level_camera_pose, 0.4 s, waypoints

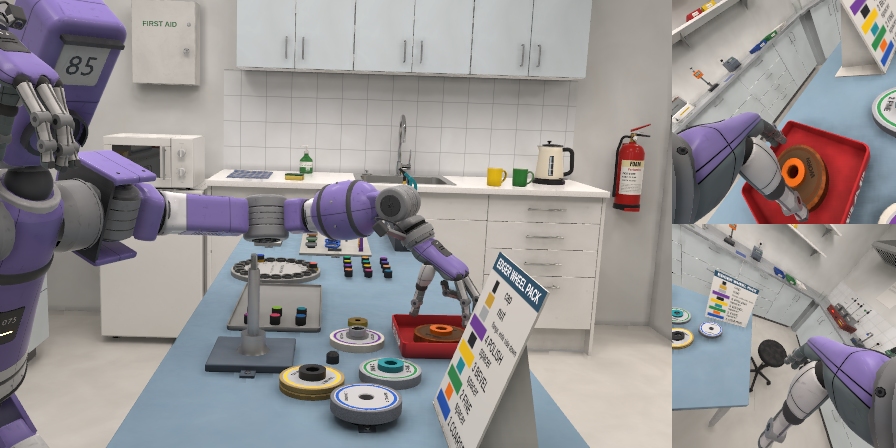R -335 64 779, 0 100 0, 88 0 -48, 96, tips 15 -12 123, 21 106 124, 4 106 125, -13 107 122. L 206 372 1245, 0 100 0, -88 0 48, 90, tips 15 7 124, 24 -96 126, 6 -101 125, -10 -40 66. Base. Camera 427, 1 17 99, 100 -3 0
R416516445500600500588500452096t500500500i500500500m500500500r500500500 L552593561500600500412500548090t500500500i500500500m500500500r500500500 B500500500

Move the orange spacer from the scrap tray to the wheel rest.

L552594562500600500412500548060t500482500i500511500m500516500
